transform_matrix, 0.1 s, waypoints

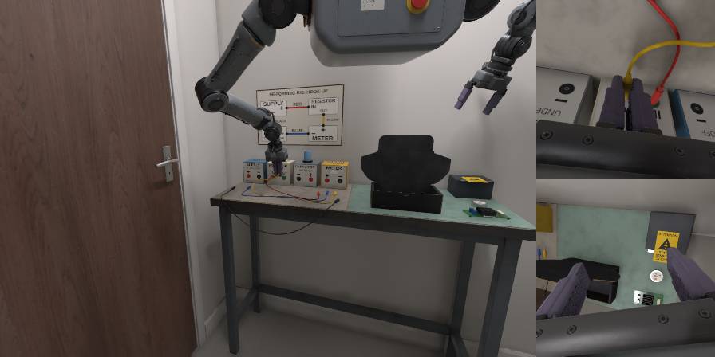R 288 -457 348, 37 20 -91, 1 -98 -21, 94. L 464 265 75, 29 -9 -95, 30 95 0, 10. Base. Camera -731 231 324, 97 7 -22, 7 -100 -3
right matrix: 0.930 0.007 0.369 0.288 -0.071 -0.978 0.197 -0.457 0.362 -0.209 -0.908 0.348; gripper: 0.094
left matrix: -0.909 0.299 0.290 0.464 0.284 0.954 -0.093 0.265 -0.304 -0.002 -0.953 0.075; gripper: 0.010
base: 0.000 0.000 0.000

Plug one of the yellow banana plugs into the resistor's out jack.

right matrix: 0.929 0.007 0.369 0.288 -0.071 -0.978 0.197 -0.457 0.362 -0.210 -0.908 0.348
left matrix: -0.911 0.293 0.291 0.468 0.279 0.956 -0.088 0.257 -0.304 0.002 -0.953 0.056; gripper: 0.000
